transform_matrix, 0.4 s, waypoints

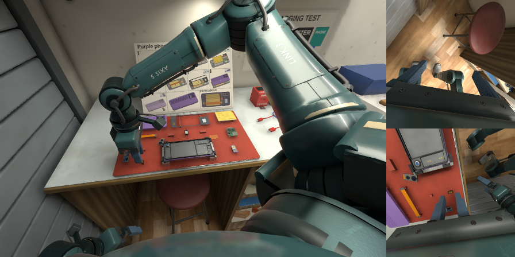R 440 -98 911, 0 0 -100, -88 48 1, 24. L 325 54 689, 10 -38 -92, 4 -92 38, 110. Base. Head -37 42. Camera 96 -50 1291, 60 -45 -67, -60 -80 0
right matrix: -0.479 -0.878 -0.005 0.440 -0.878 0.479 0.005 -0.098 -0.002 0.006 -1.000 0.911; gripper: 0.024
left matrix: 0.994 0.038 0.102 0.325 0.074 -0.923 -0.377 0.054 0.080 0.382 -0.921 0.689; gripper: 0.110
base: 0.000 0.000 0.000
head: -0.639 0.728

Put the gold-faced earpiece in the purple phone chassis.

right matrix: -0.467 -0.884 -0.004 0.438 -0.884 0.467 0.004 -0.098 -0.002 0.005 -1.000 0.888
left matrix: 0.994 0.038 0.102 0.325 0.074 -0.923 -0.376 0.054 0.080 0.382 -0.921 0.689
head: -0.638 0.728
